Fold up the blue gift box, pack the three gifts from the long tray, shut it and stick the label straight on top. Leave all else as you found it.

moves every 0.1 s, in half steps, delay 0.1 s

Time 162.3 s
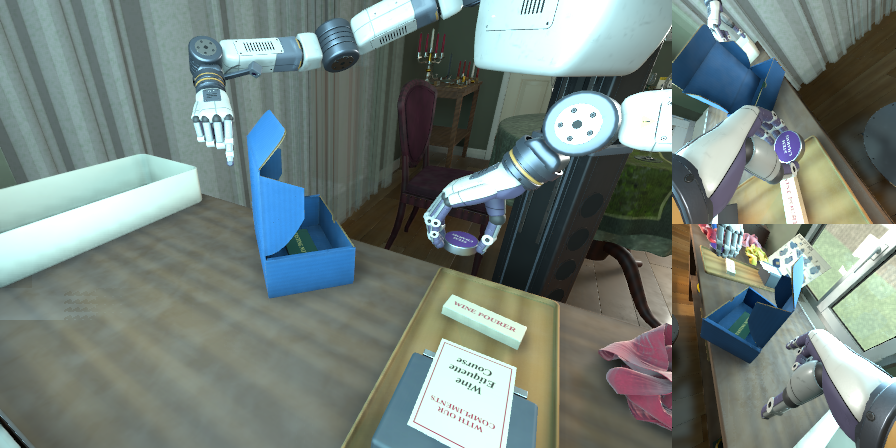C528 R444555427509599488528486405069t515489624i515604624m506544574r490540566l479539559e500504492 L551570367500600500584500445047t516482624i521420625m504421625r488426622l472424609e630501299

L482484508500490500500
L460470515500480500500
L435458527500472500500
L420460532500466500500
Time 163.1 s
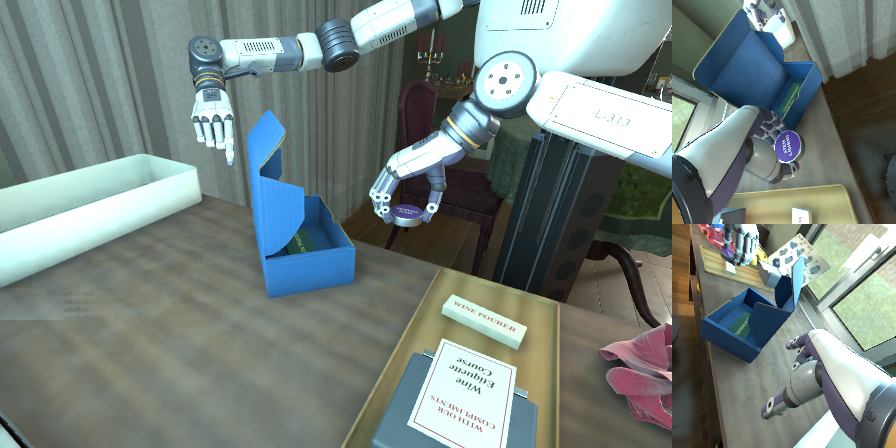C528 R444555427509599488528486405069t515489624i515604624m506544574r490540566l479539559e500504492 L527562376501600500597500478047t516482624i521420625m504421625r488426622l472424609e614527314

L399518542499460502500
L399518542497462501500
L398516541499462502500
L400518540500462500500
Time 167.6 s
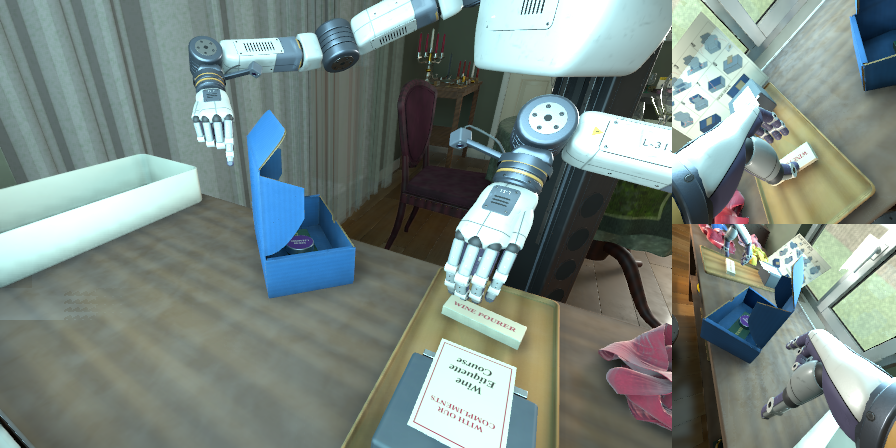C528 R444555427509599488528486405069t515489624i515604624m506544574r490540566l479539559e500504492 L549575348500600500567500574046t515484624i521423626m504422625r488422622l472420609e640531327

hold
hold
L498500499
hold
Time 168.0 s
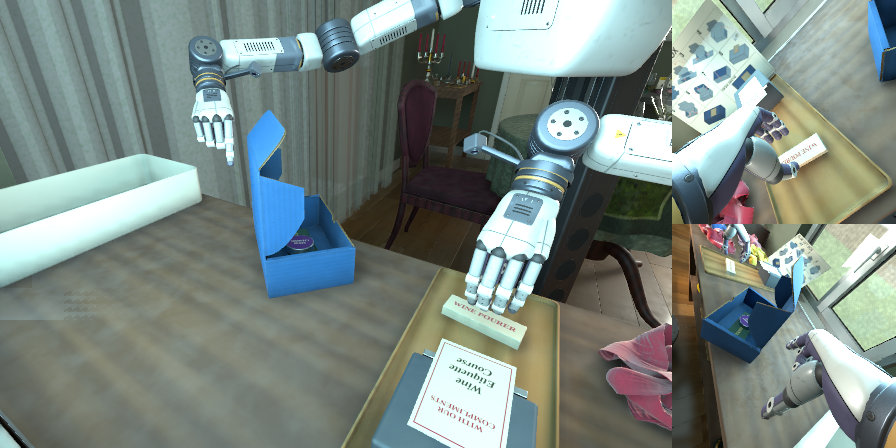C528 R444555427509599488528486405069t515489624i515604624m506544574r490540566l479539559e500504492 L553576345500600500565500576046t515484624i521423626m504422625r488422622l472420609e644527326

L501510498
L503530499498498499500
L502544501
L502546501500498500500
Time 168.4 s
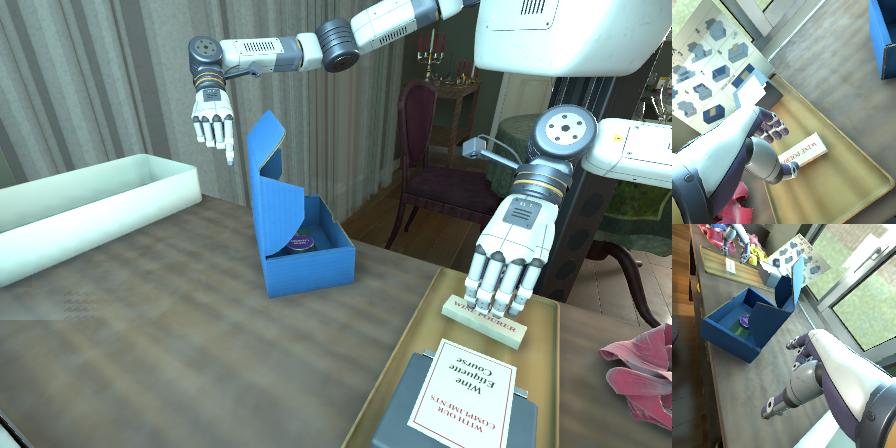C528 R444555427509599488528486405069t515489624i515604624m506544574r490540566l479539559e500504492 L554578345500600500565500576046t515484624i521423626m504422625r488422622l472420609e645528326

L500544500
L500540500
L500528500
hold
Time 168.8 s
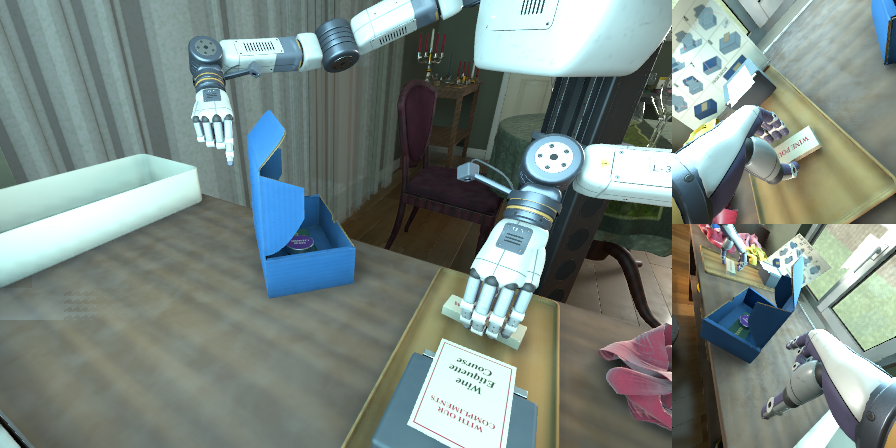C528 R444555427509599488528486405069t515489624i515604624m506544574r490540566l479539559e500504492 L554587345500600500564500577046t515484624i521423626m504422625r488422622l472420609e645530329

hold
L500500500
Lt500490500i500505500m500511500r500511500l500510500
hold
Lt500495500i500505500m500506500r500505500l500504500
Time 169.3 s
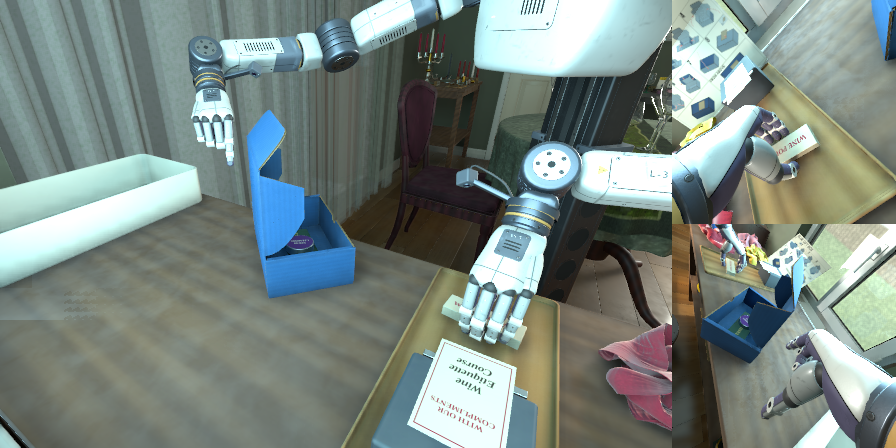C528 R444555427509599488528486405069t515489624i515604624m506544574r490540566l479539559e500504492 L554589345500600500564500577043t515482624i521424626m504424626r488424622l472422609e645530330

Lt500501500i500506500r500503500l500503500
Lt500498499i500501499m500502499r500501500l500505500
Lt500493499i500502499m500503499
Lt501488498i500503499m500504499r500502499
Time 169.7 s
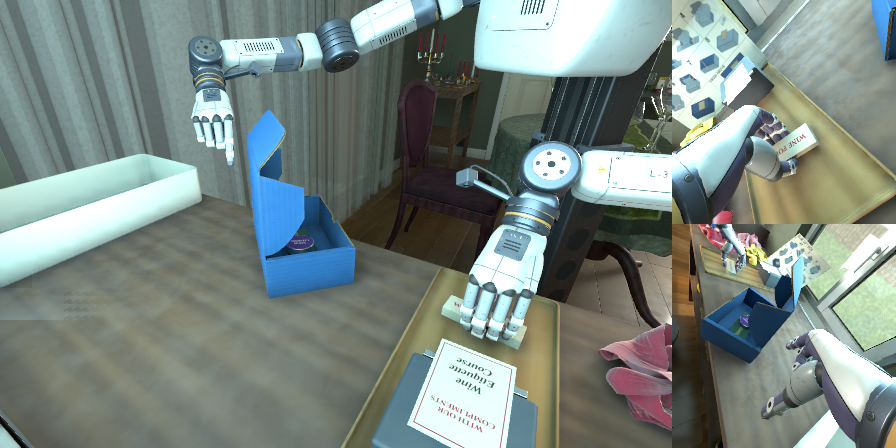C528 R444555427509599488528486405069t515489624i515604624m506544574r490540566l479539559e500504492 L554589345500600500564500577034t515479625i521430625m504430626r488431622l472430609e645530330

Lt501487498i500505500m500504499
Lm500505499
Li500506499
Lt500489498
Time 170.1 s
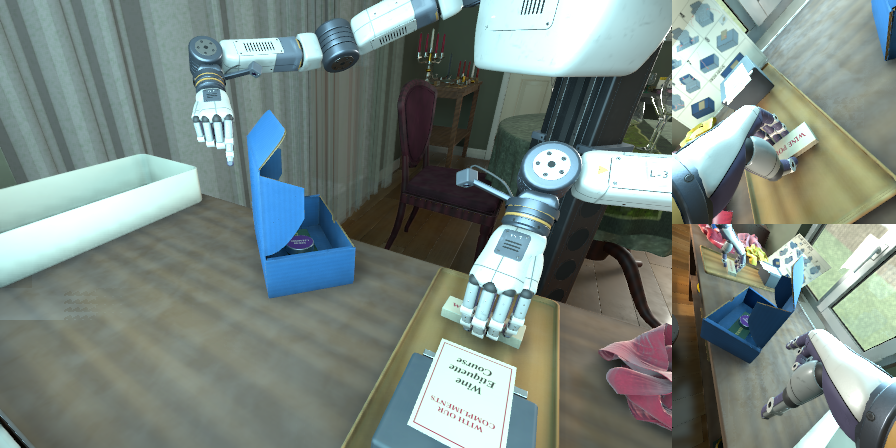C528 R444555427509599488528486405069t515489624i515604624m506544574r490540566l479539559e500504492 L554589345500600500564500577031t516477625i521430625m504431626r488432621l472433609e645530330

Lt499489497
L500492500e496496492
L500474500e496494488
L494452504e491496488
L486434514500504500500e482504491
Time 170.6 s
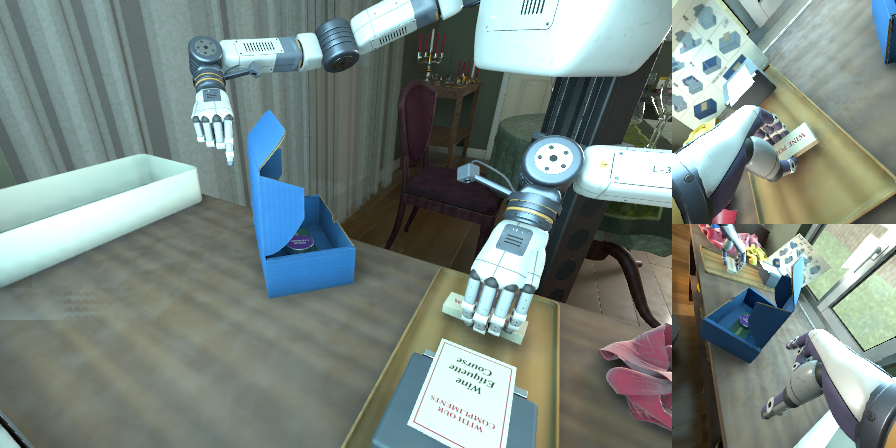C528 R444555426509599488528486405069t515489624i515604624m506544574r490540566l479539559e500504492 L554586345500600500564500577031t515477624i521430625m504431626r488432621l472433609e645529328

L467432531500510500500e464518500
L451442548500516500500
L442456553500518500500
L451468548500516500500
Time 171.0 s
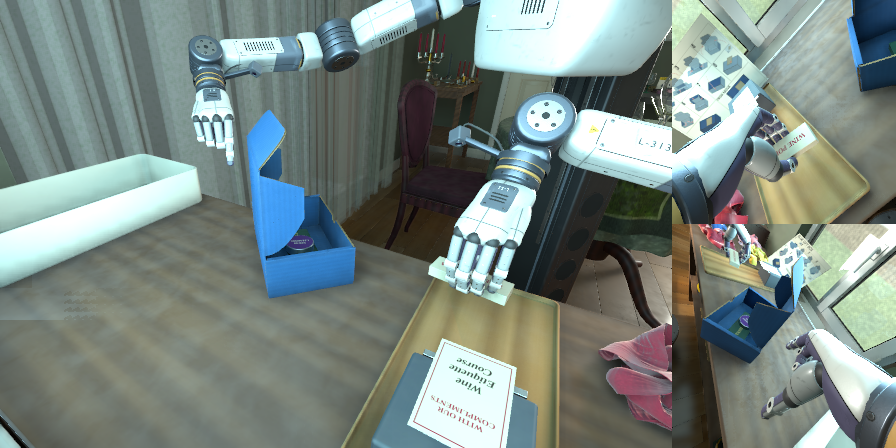C528 R444555427509599488528486405069t515489624i515604624m506544574r490540566l479539559e500504492 L546573352500600500570500572031t515477624i521430625m504431626r488432621l472433609e638533328

L467480531500512500500
L484490515
hold
hold
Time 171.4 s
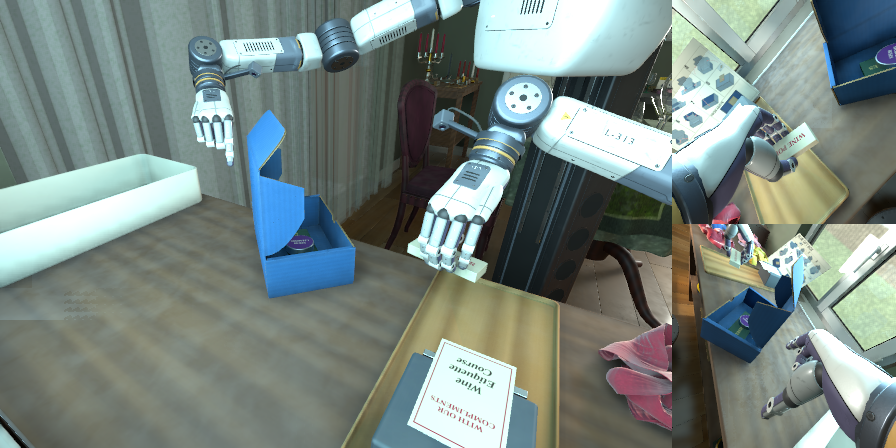C528 R444555427509599488528486405069t515489624i515604624m506544574r490540566l479539559e500504492 L540569357500600499574500567031t515477624i521430625m504431626r488432621l472433609e630538332

hold
L483486511500504500500
L464470523499508502500
L441456538499514504500
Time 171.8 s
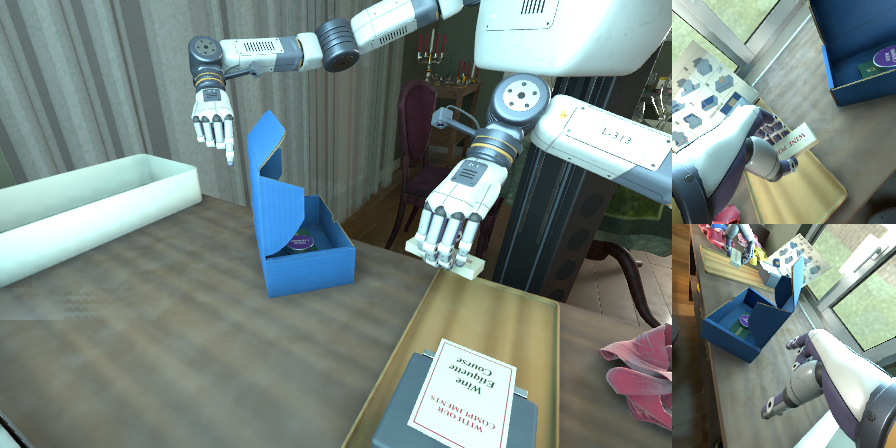C528 R445555426509599488528486405069t515489624i515604624m506544574r490540566l479539559e500504492 L538568359500600500575501566031t515477624i521430625m504431626r488432621l472433609e628539332

L427456548498518506500
L414468556498520506500e400522527
L410484559496520505500
L408496560495520507500
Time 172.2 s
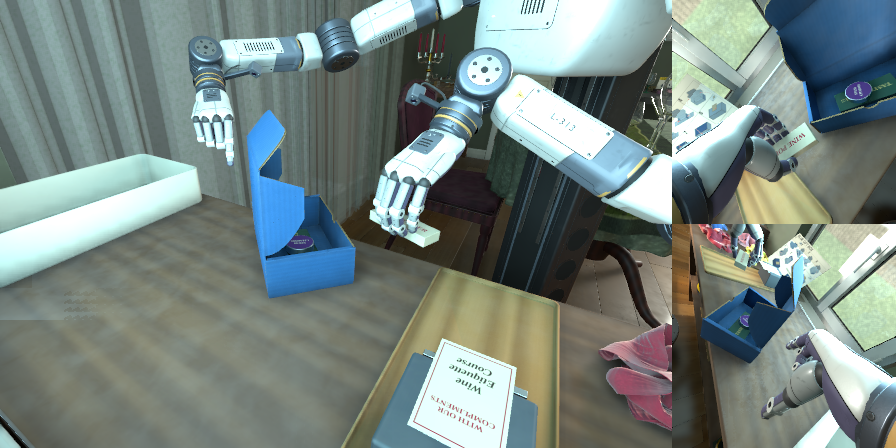C528 R444555427509599488528486405069t515489624i515604624m506544574r490540566l479539559e500504492 L523561368496600498583504556031t515477624i521430625m504431626r488432621l472433609e612544337

L408500560497520508500
L408502560497520508500
L408502560498520506500
L408504560498520506500
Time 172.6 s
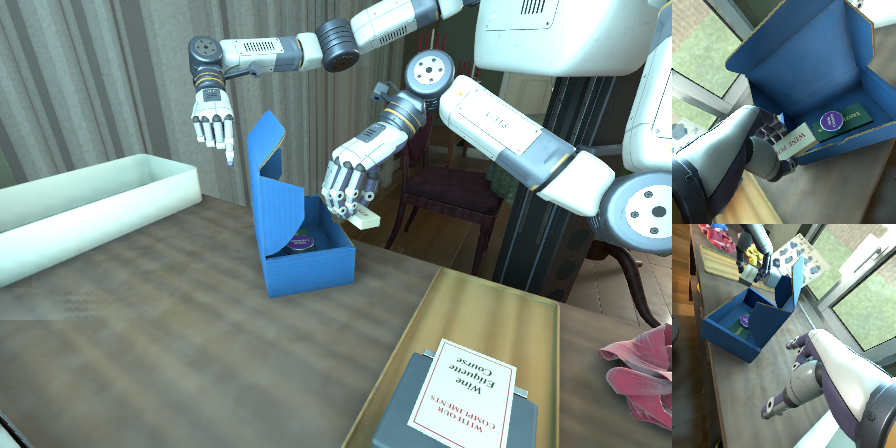C528 R444555427509599488528486405069t515489624i515604624m506544574r490540566l479539559e500504492 L502561381491600496590510542031t515477624i521430625m504431626r488432621l472433609e590545346

L408504558498520506500e428488529
L423504548498518506500e440488523
L441502538500514506500e455490518
L469502521
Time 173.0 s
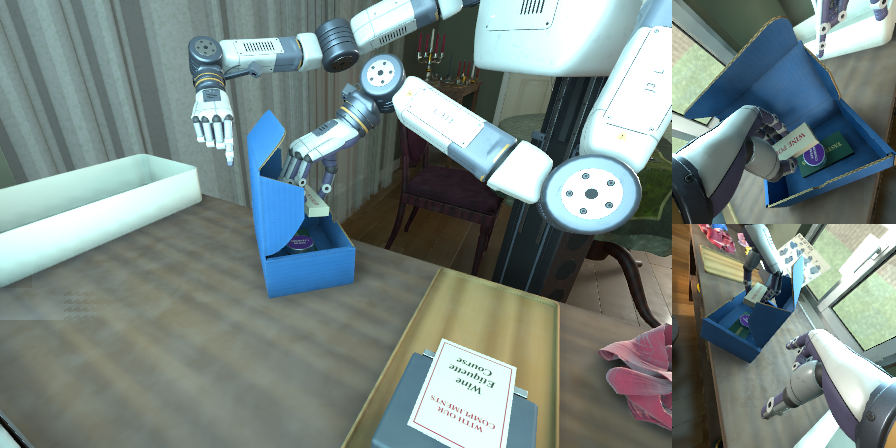C528 R444555427509599488528486405069t515489624i515604624m506544574r490540566l479539559e500504492 L487561391488599495594513531031t515477624i521430625m504431626r488432621l472433609e579544351

L489500507
hold
Lt499489498m501505498r500501500
hold
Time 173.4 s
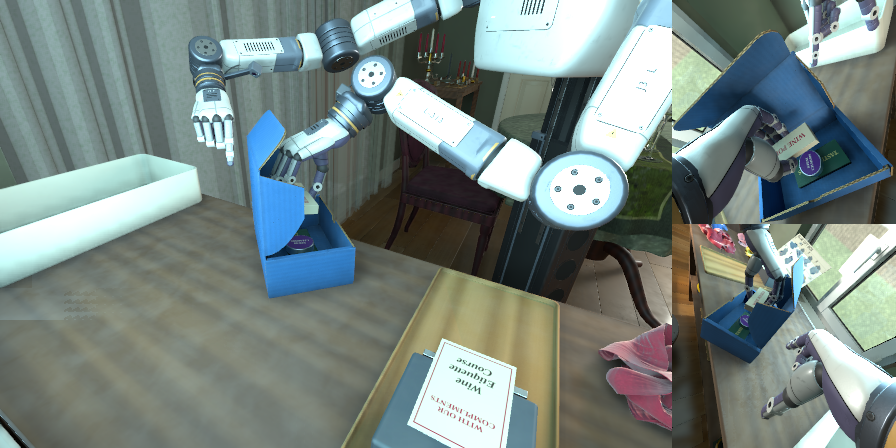C528 R444555426509599488528486405069t515489624i515604624m506544574r490540566l479539559e500504492 L484561392487599496595514530031t515477624i521430625m504431626r488432621l472433609e576543352

R500506500 L500504500
R500518500e500514500 L500516500e500516500
R500534500e500532500 L500536500e500534500
R500550500e500546500 L500552500e500546500
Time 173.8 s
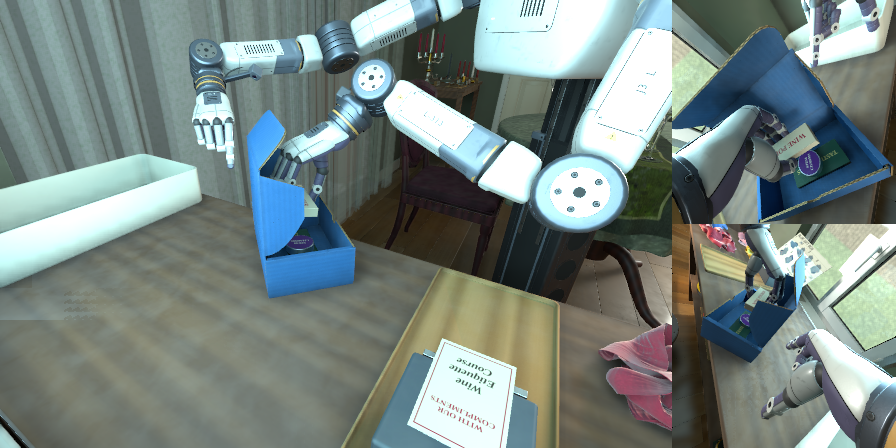C528 R445558427509599488528486405069t515489624i515604624m506544574r490540566l479539559e500505492 L484563392486599496594514530031t515477624i521431625m505431625r488431622l472433609e577544352

R498556499e501548496 L500556500e504548501
R500552500e501546498 L500550500e502546501
R500544500e500546500 L500544500e500544500
R500538500e499544502 L500536500e496542501
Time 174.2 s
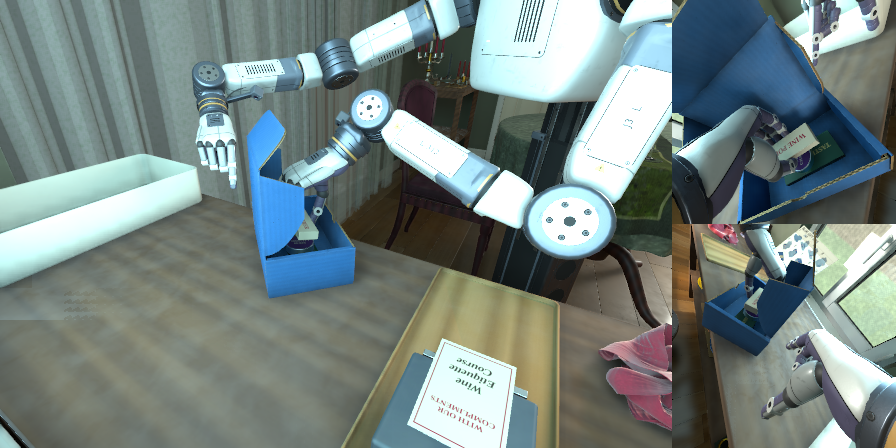C528 R444568427509599488528486405069t515489624i515604624m506544574r490540566l479539559e500514492 L484574392487599496594514530031t515477624i521431625m505431625r488431622l472433609e577553352

R500528500e499538504 L500528500e494538500
hold
hold
hold
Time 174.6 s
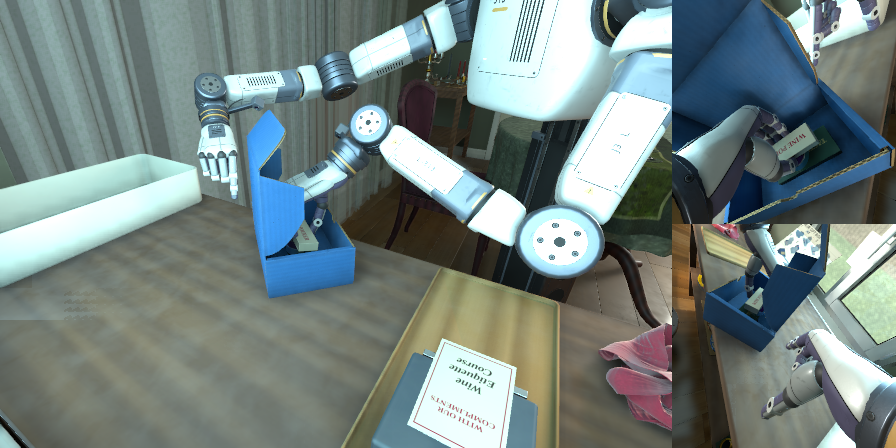C528 R444573427509599488528486405069t515489624i515604624m506544574r490540566l479539559e500521493 L484579392487599496594514530031t515477624i521431625m505431625r488431622l472433609e576560352

hold
hold
L498508499501500492500
L496514499504500484500
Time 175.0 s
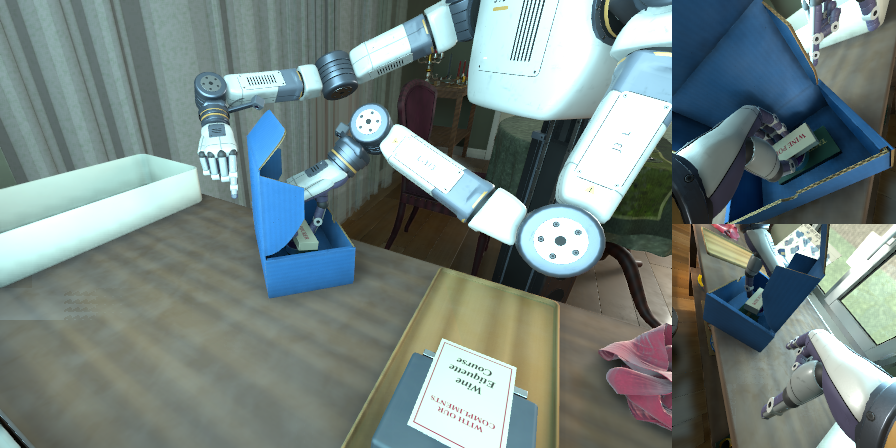C528 R444573427509599488528486405069t515489624i515604624m506544574r490540566l479539559e500521492 L484579392487599496595514530031t515477624i521431625m505431625r488431622l472433609e576560352

L496518499505500481500
L496518499504500482500t500491498i500503499m500504499
L498512499504500489500t500497500i500501500m500501500r500501500
Lt500501500i500499500m500499500r500499500l500499500
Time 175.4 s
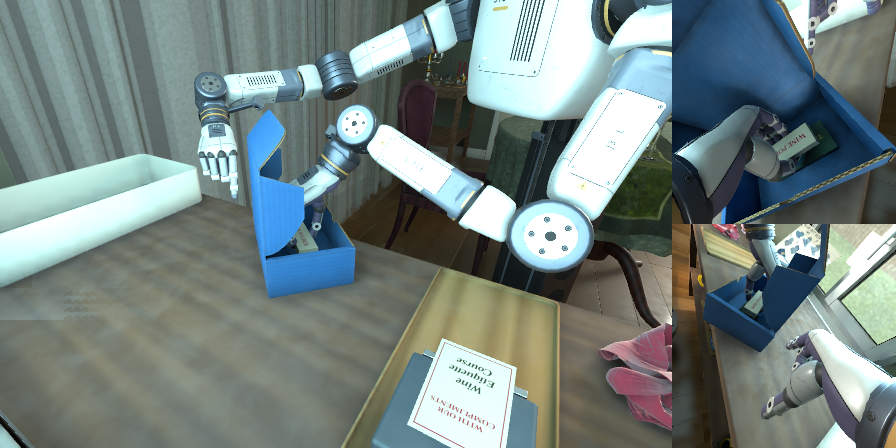C528 R444573427509599488528486405069t515489624i515604624m506544574r490540566l479539559e500521492 L484582392499600499595501530031t515477624i521430625m504431625r488431622l472433609e573559354

Lt500503500i500497500m500497500r500496500l500496500
Lt500505500i500495500m500495500r500494500l500494500
Lt500507500i500492500m500490500r500491500l500487500
Lt500505500i500495500m500490500
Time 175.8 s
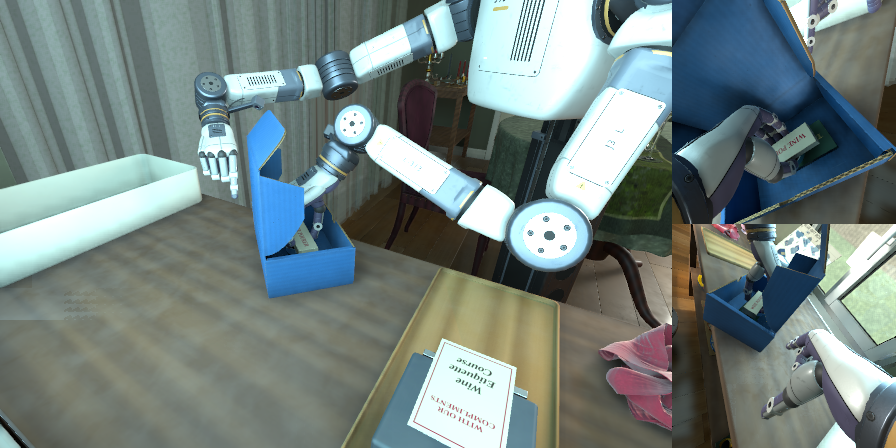C528 R444573427509599488528486405069t515489624i515604624m506544574r490540566l479539559e500521492 L484582392500600500595500530039t515481624i521426625m504428625r487427622l472429609e573559354

Lm500491500r500496500
Lm500497500
Lm500501500
R501500496 Lm500503500
R507506475 Lt500499500
